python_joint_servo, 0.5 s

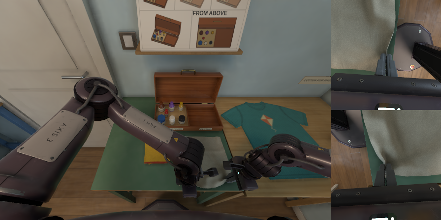R joints 106 88 -137 134 -61 -15 41, 269 -283 823, 0 14 -99, 100 -1 0, 3. L joints 89 -5 -113 111 -61 -12 113, 248 -100 822, 0 -14 -99, -100 1 0, 2. Torso joints 722. Base. Head 0 48. Camera 132 -4 1431, 67 0 -74, 0 -100 0
right.servo_j([1.854, 1.534, -2.392, 2.344, -1.062, -0.254, 0.707])
right.gripper.move(0.003)
left.servo_j([1.557, -0.095, -1.978, 1.931, -1.060, -0.210, 1.969])
left.gripper.move(0.002)
torso.move(0.722)
base.move(0.000, 0.000, 0.000)
head.move(0.000, 0.838)

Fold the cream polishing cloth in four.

right.servo_j([1.844, 1.536, -2.398, 2.345, -1.052, -0.264, 0.702])
right.gripper.move(0.005)
left.servo_j([1.550, -0.100, -1.985, 1.932, -1.057, -0.222, 1.973])
left.gripper.move(0.000)
